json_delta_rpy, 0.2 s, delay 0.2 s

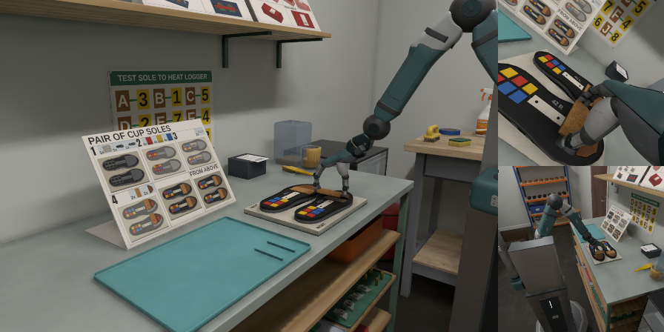R 167 -474 58, 10 0 -99, 4 -100 0, 75, tips 15 2 125, 24 92 125, 6 92 125. Base. Camera 1160 60 422, -73 -64 -25, -66 75 0

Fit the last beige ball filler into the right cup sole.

{"arm": {"grip": 0.63}, "base": {"forward": 0.5, "left": 0.0, "turn_left": 0.0}}
